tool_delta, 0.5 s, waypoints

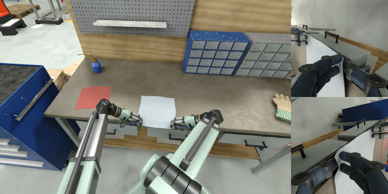R 166 739 468, -74 64 20, -62 -77 17, 0, tips 0 -9 146, 12 8 147, -12 6 147. L -37 738 488, 77 64 -1, -64 77 0, 0, tips 0 9 147, 12 -4 148, -12 -6 149. Camera 1549, 0 72 69, 100 0 0

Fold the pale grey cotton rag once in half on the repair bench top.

R499526475500500515500t500515494i500487496m500486495 L500471478500497483501t500467479i500526485m500528484
